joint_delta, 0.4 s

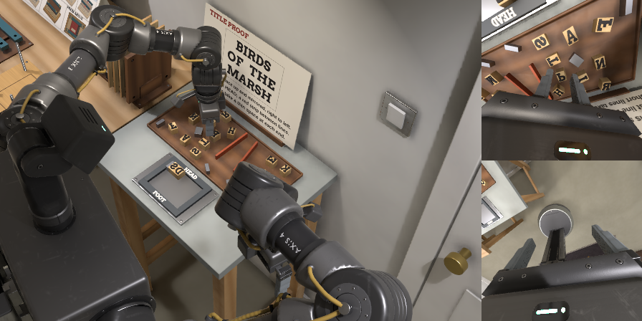R joints 131 31 -89 137 -77 40 -159, 344 -177 1260, 0 0 -100, 0 -100 0, 110. L joints 82 45 -101 75 -72 -1 99, 558 420 915, 0 0 -100, 36 93 0, 34. Torso joints 835. Camera -18 -676 2347, 33 52 -79, 86 -51 1

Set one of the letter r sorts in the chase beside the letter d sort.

R500501500501501500501500 L504373432154522631618500
